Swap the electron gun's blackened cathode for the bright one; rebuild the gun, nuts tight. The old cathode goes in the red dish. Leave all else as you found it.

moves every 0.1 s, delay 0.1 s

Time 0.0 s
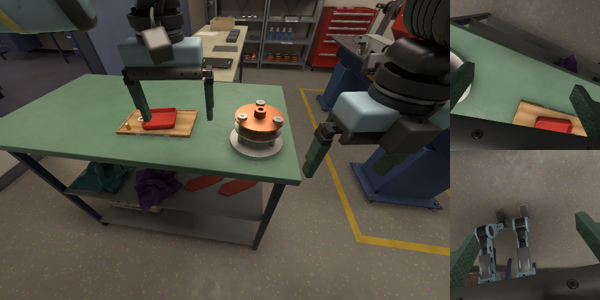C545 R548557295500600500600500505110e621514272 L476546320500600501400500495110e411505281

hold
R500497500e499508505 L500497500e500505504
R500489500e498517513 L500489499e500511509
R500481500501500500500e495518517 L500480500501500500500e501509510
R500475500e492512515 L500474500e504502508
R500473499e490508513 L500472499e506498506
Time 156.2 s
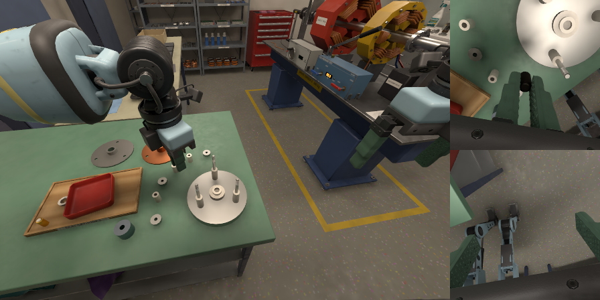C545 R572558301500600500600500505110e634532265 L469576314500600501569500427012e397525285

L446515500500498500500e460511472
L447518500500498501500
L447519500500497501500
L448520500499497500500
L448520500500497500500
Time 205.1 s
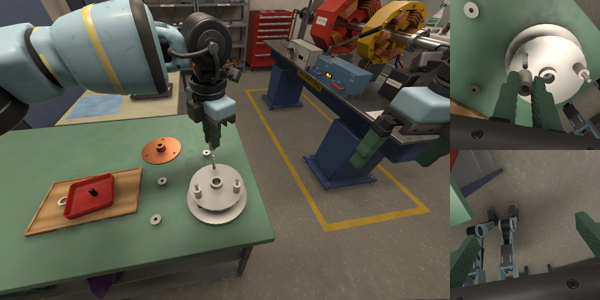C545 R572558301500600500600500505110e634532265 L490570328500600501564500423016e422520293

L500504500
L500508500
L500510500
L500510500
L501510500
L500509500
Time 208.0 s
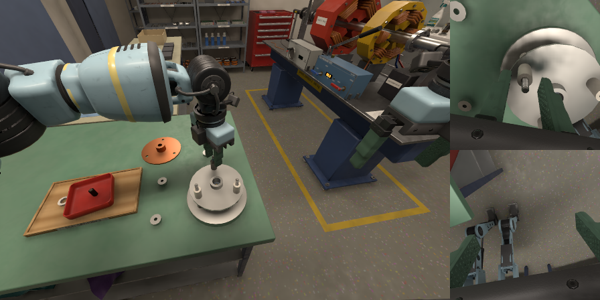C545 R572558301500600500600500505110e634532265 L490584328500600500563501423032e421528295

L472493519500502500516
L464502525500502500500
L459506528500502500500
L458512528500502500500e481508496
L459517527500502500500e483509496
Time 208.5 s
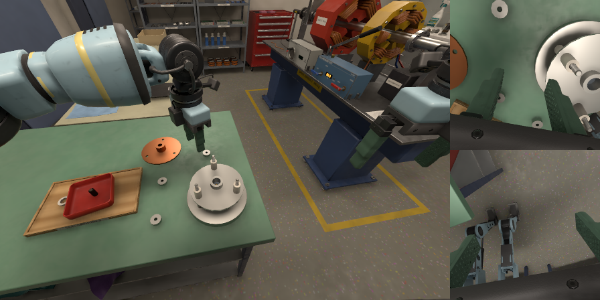C545 R572558301500600500600500505110e634532265 L475579338500600501560500420048e413527293

L461520527500502500500e486512497
L462522527500502500500e490512498
L462524527500502500500e493513499
L462522527501502500500e495513500
L462524525501502501500e497516501
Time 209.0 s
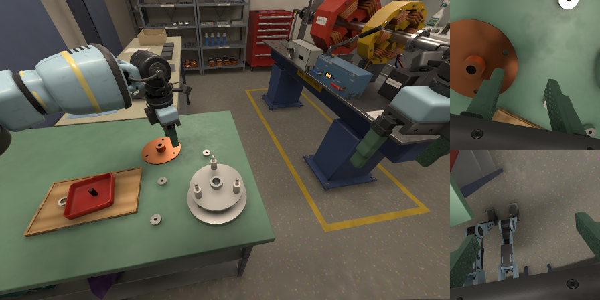C545 R572558301500600500600500505110e634532265 L453590353501600500557500418048e406533291

L465520523501502500500
L476516517500502500500
L487514509
L496507504
L498502501501500500500
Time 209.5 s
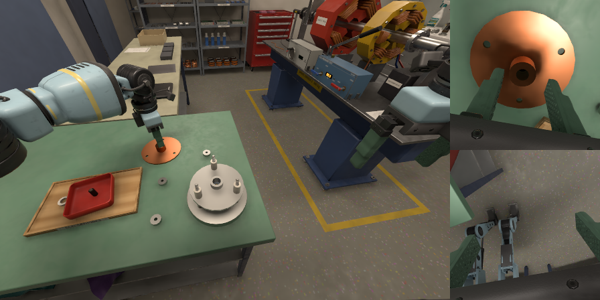C545 R572558301500600500600500505110e634532265 L438600362500600500554500416048e407540292

hold
hold
L501508500
L501516499
L501520499
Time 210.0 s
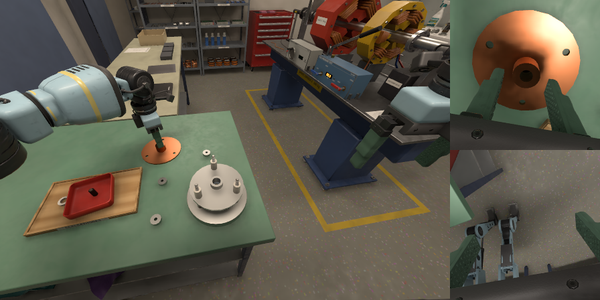C545 R572558301500600500600500505110e634532265 L437602363500600501554501416048e406541292

L500518500
L500512500
hold
hold
L500500499500500500460
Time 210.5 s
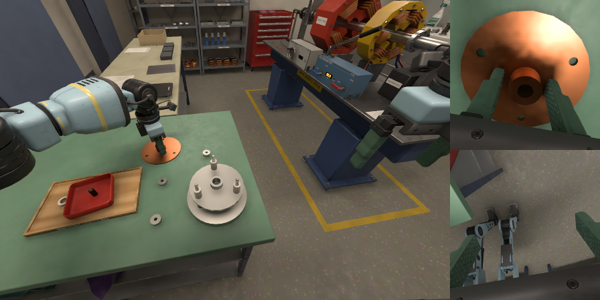C545 R572558301500600500600500505110e634532265 L438609363500600501554501416048e407545292

L500500499500500500460
L500500500500500500460
hold
hold
hold
L500491500
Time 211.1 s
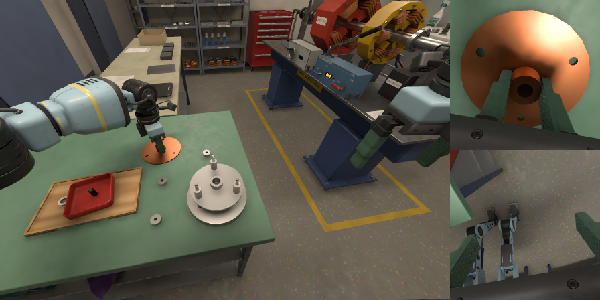C545 R572558301500600500600500505110e634532265 L438609363500600501554501416031e406545292

L501481499
L507465495
L514453488
L523454480
L530462473
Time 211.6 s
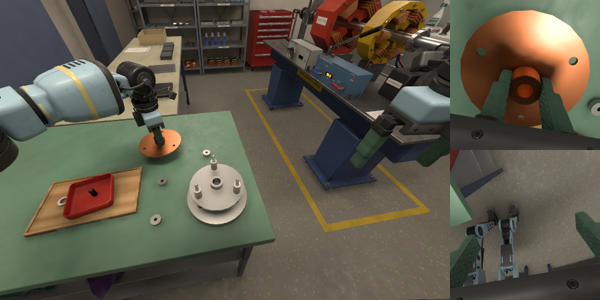C545 R572557301500600500600500505110e634532265 L442595359500600501554501416031e405539291

L533468470
L534468469
L535471468e503482498
L537475466e506483499
L538482465e509487501
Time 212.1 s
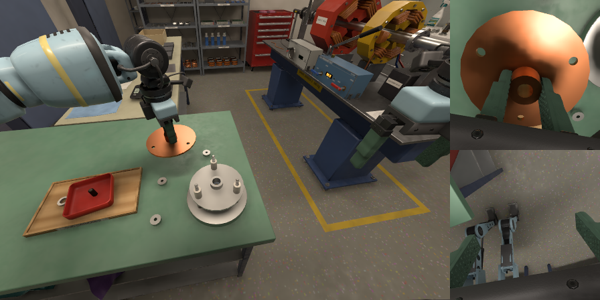C545 R572557301500600500600500505110e634531265 L460579343500600501554501416031e404529289

L540489464e512489503
L540496464e516492504
L540496464e519492505
L539497464e520494505
L537497466500501500500e522494505
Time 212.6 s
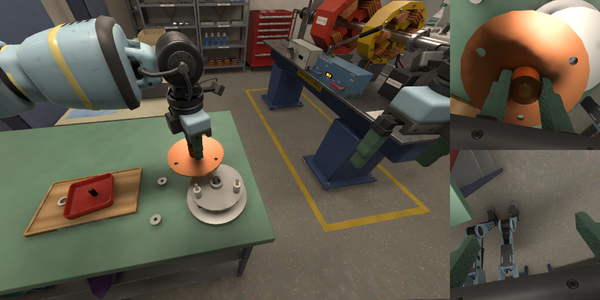C545 R572558301500600500600500505110e634532265 L482576324500600501554501416031e411524291

L529498474e519495504
L519496483e513495502
L508498492e507498501
Le501499500
hold
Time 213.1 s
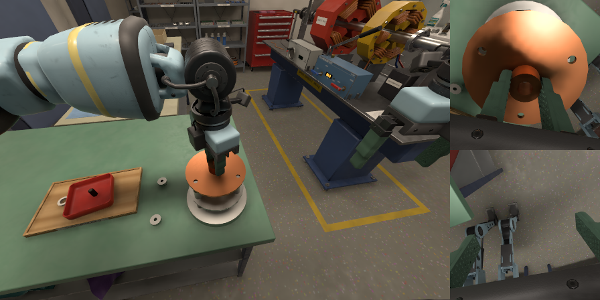C545 R572558301500600500600500505110e634531265 L493576314500600501554501416031e419521293

hold
L499500499
L500500500
L500501500
L500501500
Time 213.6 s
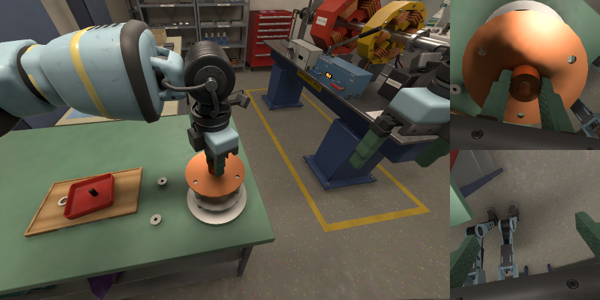C545 R572558301500600500600500505110e634532265 L493577315500600501554501416031e419522293

L500503499
L500505499
L500503500
hold
hold
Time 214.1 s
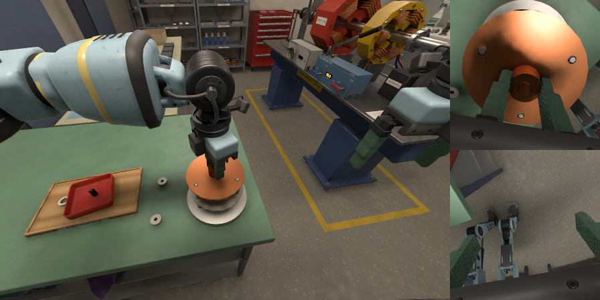C545 R572558301500600500600500505110e634532265 L493580315500600501554501416031e419524293

hold
L500503499
L500508499
L500508499
L500506500499500500517
hold
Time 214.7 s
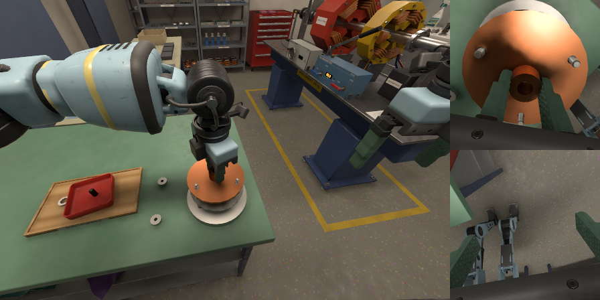C545 R572558301500600500600500505110e634532265 L493584314500600501554501416032e418526294

hold
L500501500
hold
hold
hold
L500492499
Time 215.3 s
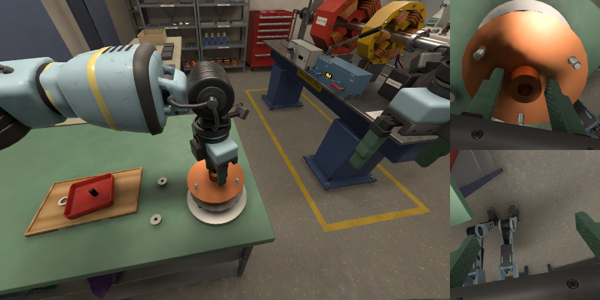C545 R572558301500600500600500505110e634532265 L493584315500600500554500416048e419526294

L499483500
L493479502
L484482505501500500492
L468490509500501500500e475494491
L455498513500501500500
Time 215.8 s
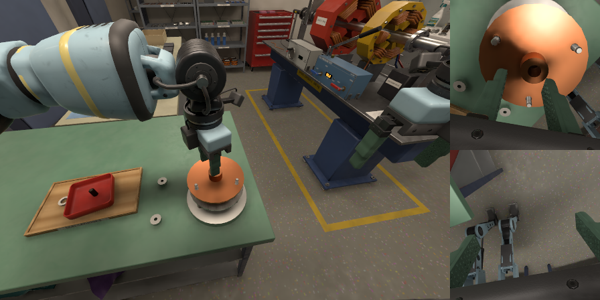C545 R572558301500600500600500505110e634532265 L488576316500600501553501415040e416523293

L449502515
L448503516500501500500
L448506516
L450511515
L459524512500501501500
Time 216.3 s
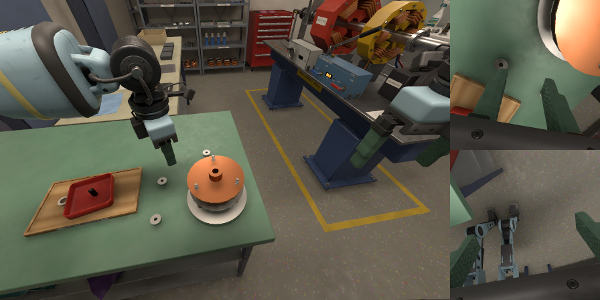C545 R572558301500600500600500505110e634532265 L460577323501600501552500415040e396525284

L470539508e483517492
L484548504500501500500e491518497
L495548501e497520501
L500539499
L501525500
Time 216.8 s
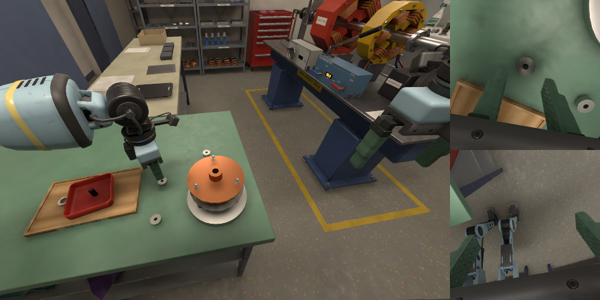C545 R572558301500600500600500505110e634532265 L449601326500600500551500414040e387537281

L501512500
L501503500
L500500500
hold
L500501500
L500506500
L500511500
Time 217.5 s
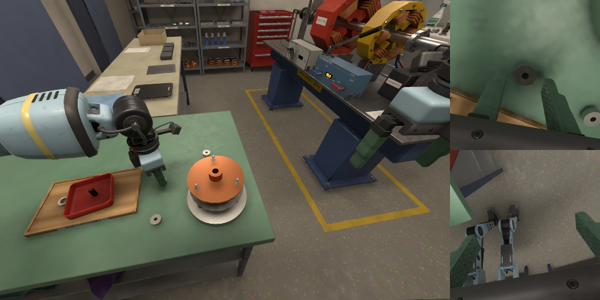C545 R572558301500600500600500505110e634532265 L449604326500600500551500414040e388539281

L500514500
L501513500
L501508500
L500503500
hold
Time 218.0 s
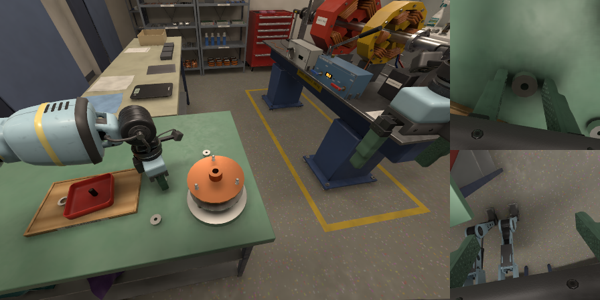C545 R572558301500600500600500505110e634532265 L450610326500600500551500414040e388542282

L499500500500500500460
hold
hold
hold
hold
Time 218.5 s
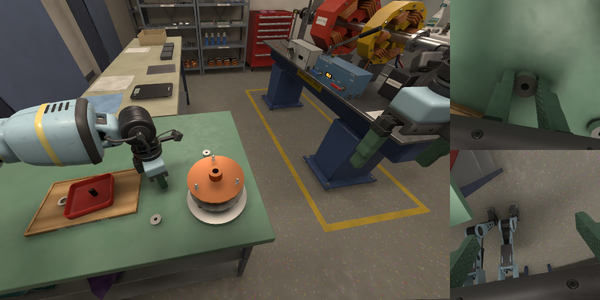C545 R572558301500600500600500505110e634532265 L449610326500600500551500414025e388542282

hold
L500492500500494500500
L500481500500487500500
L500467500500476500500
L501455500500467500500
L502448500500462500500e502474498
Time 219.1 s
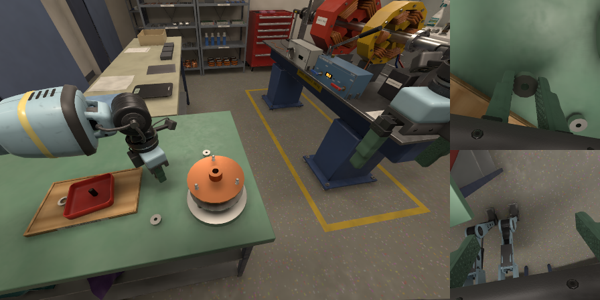C545 R572558301500600500600500505110e634532265 L449600326500600501572500430025e387538281

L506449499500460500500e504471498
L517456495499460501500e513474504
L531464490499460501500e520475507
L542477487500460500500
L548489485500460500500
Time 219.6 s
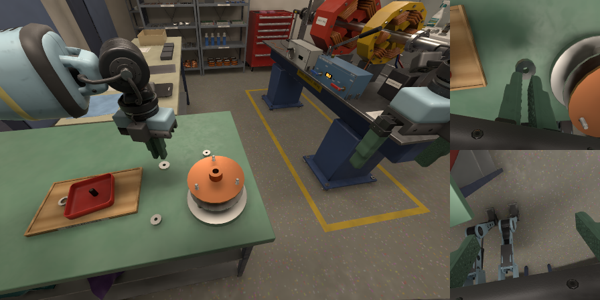C545 R572558301500600500600500505110e634532265 L459577323500600501600500497002e392524282

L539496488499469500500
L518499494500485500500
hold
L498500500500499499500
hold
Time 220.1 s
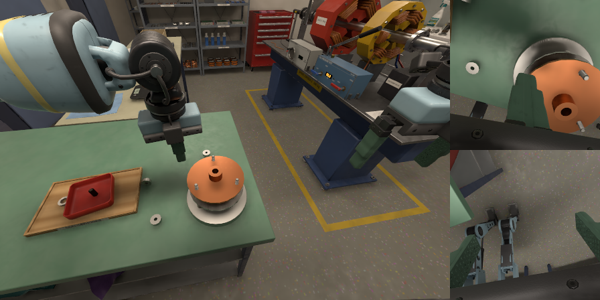C545 R572558301500600500600500505110e634532265 L472575320500600501595500532000e402520286

hold
hold
L491501502500508500540
L481501505500517500500
L467502508500530500500
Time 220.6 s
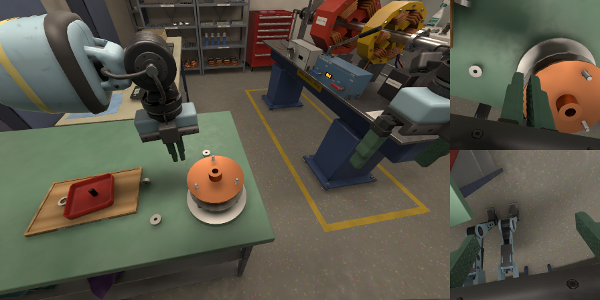C545 R572558301500600500600500505110e634532265 L469575320500600501597500525013e401520286

L457503511500540500500
L453505512500544500500
L453506512500544500500
L457516511501546501500
L463529510501549500500
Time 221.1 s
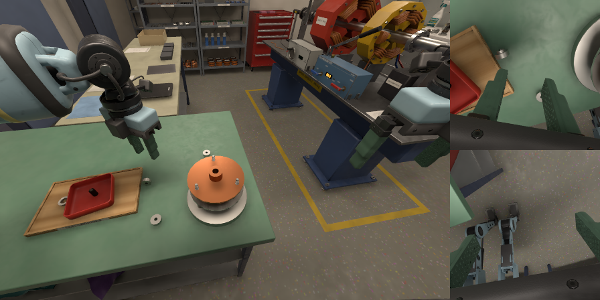C545 R572558301500600500600500505110e634532265 L446578326500600500588500453040e387527279

L475542506500550500500
L488549503500549500500
L497544501500541500500
L500531500501529500500
L500517500501517500500
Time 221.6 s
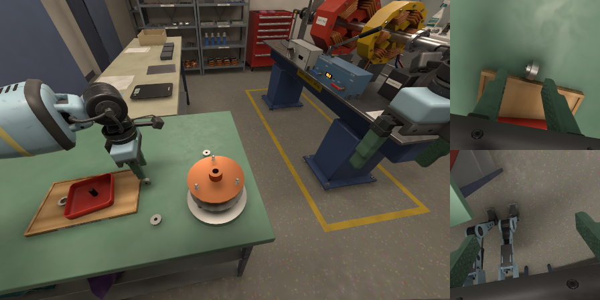C545 R572558301500600500600500505110e634532265 L437599328500600500525500403040e380540275

hold
hold
L501501500
L501506500
L500511501
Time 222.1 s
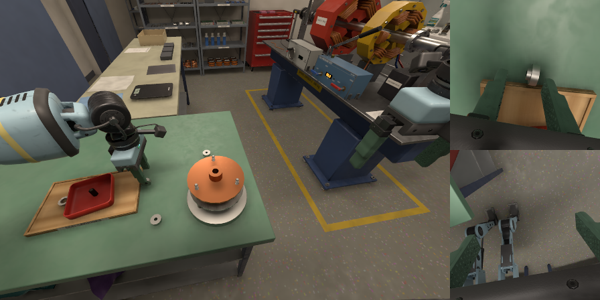C545 R572558301500600500600500505110e634532265 L437603328500600501515501401040e380542275

L499510503
L499505506
L499501507
L500501507
L500501505
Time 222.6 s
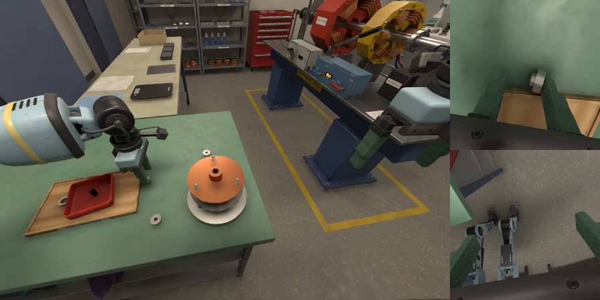C545 R572558301500600500600500505110e634532265 L437606330500600501515501401040e381544276

hold
hold
hold
hold
L500504500
L500507500
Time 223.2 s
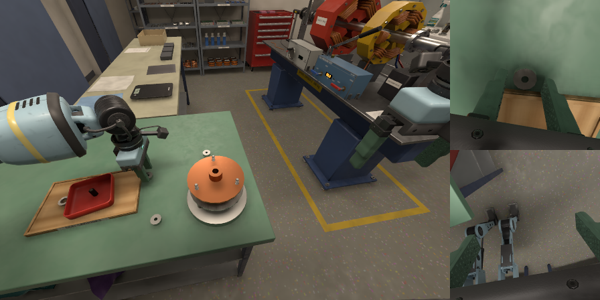C545 R572558301500600500600500505110e634532265 L437606331500600501515501401040e382544277

L500509500
L500509500
hold
hold
L500500500500500500460
